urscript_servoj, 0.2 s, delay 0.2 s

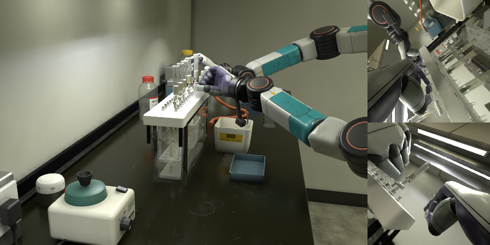R joints 82 36 -104 65 -91 -33 172, 776 -133 220, 83 38 -40, 29 32 90, 0, tips 22 45 80, 18 50 119, 6 37 87, -9 31 78, -20 32 71. L joints 52 18 -55 84 -18 -21 -24, 723 -24 216, 99 13 4, -12 99 -6, 0, tips 18 -40 103, 19 -54 103, 7 -33 77, -8 -30 70, -17 -31 62. Torso joints 475. Camera 495 1062 441, 21 -93 -29, -97 -23 1
servoj([1.4369, 0.6239, -1.8126, 1.1282, -1.5822, -0.5834, 3.0090]) # right
rq_move(255) # right
set_thumb([0.022, 0.045, 0.080]) # right
set_index([0.018, 0.050, 0.119]) # right
set_middle([0.006, 0.037, 0.087]) # right
set_ring([-0.009, 0.031, 0.078]) # right
set_little([-0.020, 0.032, 0.071]) # right
servoj([0.8989, 0.3131, -0.9532, 1.4621, -0.3206, -0.3633, -0.4204]) # left
rq_move(255) # left
set_thumb([0.018, -0.040, 0.103]) # left
set_index([0.019, -0.054, 0.103]) # left
set_middle([0.007, -0.033, 0.077]) # left
set_ring([-0.008, -0.030, 0.070]) # left
set_little([-0.017, -0.031, 0.062]) # left
set_torso([0.475])

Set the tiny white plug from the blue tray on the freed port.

servoj([1.4290, 0.6213, -1.8182, 1.1217, -1.5830, -0.6102, 3.0159]) # right
set_index([0.018, 0.049, 0.119]) # right
set_middle([0.007, 0.036, 0.087]) # right
set_little([-0.019, 0.032, 0.071]) # right
servoj([0.8425, 0.2790, -0.8884, 1.4452, -0.4261, -0.3077, -0.4189]) # left
set_thumb([0.018, -0.042, 0.102]) # left
set_index([0.019, -0.052, 0.102]) # left
set_middle([0.007, -0.033, 0.078]) # left
set_ring([-0.008, -0.030, 0.069]) # left
set_little([-0.017, -0.031, 0.063]) # left
